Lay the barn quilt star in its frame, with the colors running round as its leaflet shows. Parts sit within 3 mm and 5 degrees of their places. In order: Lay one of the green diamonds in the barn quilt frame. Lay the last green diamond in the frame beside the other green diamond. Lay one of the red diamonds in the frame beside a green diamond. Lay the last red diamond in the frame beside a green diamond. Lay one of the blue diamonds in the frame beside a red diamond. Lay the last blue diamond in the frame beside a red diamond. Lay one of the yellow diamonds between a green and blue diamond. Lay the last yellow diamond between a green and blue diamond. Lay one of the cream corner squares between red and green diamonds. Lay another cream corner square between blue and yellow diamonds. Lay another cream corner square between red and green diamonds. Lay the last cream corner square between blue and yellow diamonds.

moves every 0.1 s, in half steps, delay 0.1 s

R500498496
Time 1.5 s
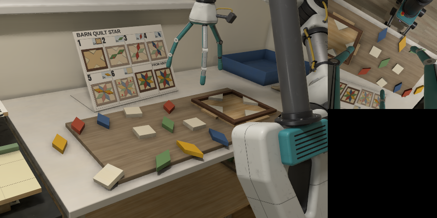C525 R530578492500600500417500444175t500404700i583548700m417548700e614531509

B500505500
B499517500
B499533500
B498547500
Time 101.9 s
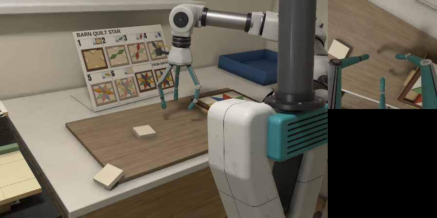C525 R516615509502600501586498552086t500450699i543525699m457525699e605544495

R399504385498508502500
R403508391
R416518404500506502500
R432526420500506502500e434502498
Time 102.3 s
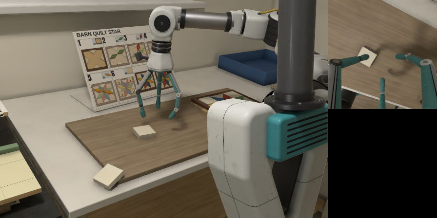C525 R500616491501600500587499549086t500450699i543525699m457525699e590543496

R454530444500506502500
R473526466
R486518481
hold
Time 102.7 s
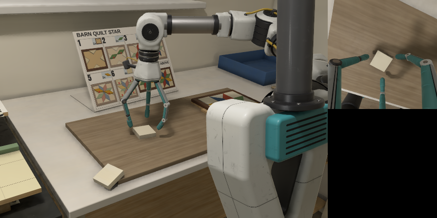C525 R493620483500600500589499546086t500450699i543525699m457525699e581543495

hold
hold
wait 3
R502498500
hold
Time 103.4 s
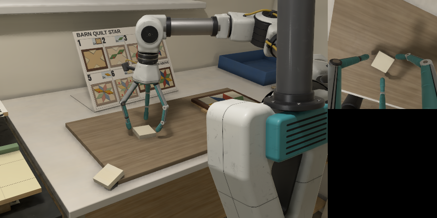C525 R492622482500600500589500546086t500450699i543525699m457525699e580544496

hold
hold
hold
R500512498t500505500i496498500m504497500
R500524498
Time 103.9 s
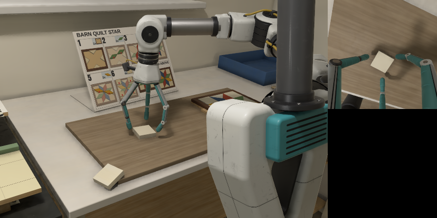C525 R493622482500600500589500546086t500450699i543525699m457525699e581544496

R500530498t500505500i496498500m504497500
R498524496t500505500i496498500m504498500
Rt500505500i496497500m504498500
R498504496t500505500i496497500m504498500
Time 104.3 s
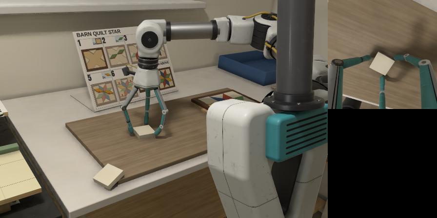C525 R493626482500600500589500546074t500457699i538522699m462522699e580546496

R500500498t500505500i496498500m504498500
Rt500505500i496498500m504498500
Rt500504500i495498500m504498500
Rt500505500i500501500m500501500
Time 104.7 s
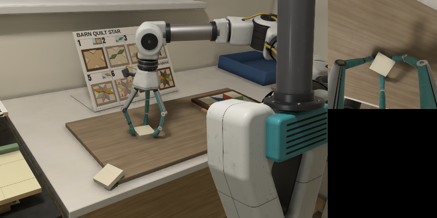C525 R493627482500600500589500546063t500464699i534519700m466520699e580546496

Ri500501500m500501500
Rt500502500i495497499m505498499
Ri494496499m506496499
Ri494496499m506496499
